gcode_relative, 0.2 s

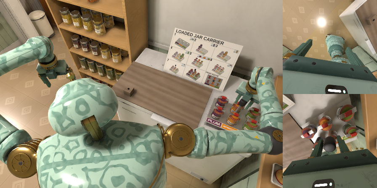R 297 -654 164, 0 1 -100, -74 -67 0, 46. L 420 218 328, 0 0 -100, 0 -100 0, 110. Base. Camera -171 -121 968, 60 -3 -80, -10 -99 -4

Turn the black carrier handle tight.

T1 G91 G1 X0.6 Y0.2 Z0.7 A0.0 B0.1 C22.6 S45.7
